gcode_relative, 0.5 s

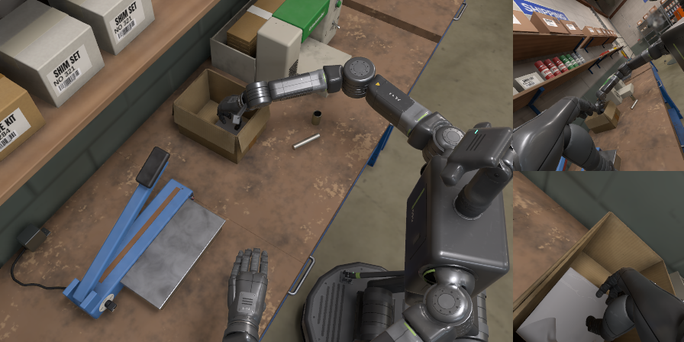R 659 -349 70, -2 0 -100, 94 -34 -2, 22, tips 15 21 124, 15 72 126, 6 44 74, -10 40 66, -22 40 60. L 440 261 340, 4 -54 -84, -6 84 -54, 96, tips 15 12 123, 21 -106 124, 4 -106 125, -13 -107 122, -28 -104 102. Camera 399 576 1294, 9 -52 -85, -98 -20 2

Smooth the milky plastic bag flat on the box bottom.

T1 G91 G1 X0.7 Y0.3 Z-44.0 A-0.2 B-1.2 C0.0 S21.3
T2 G91 G1 X0.2 Y0.3 Z-0.1
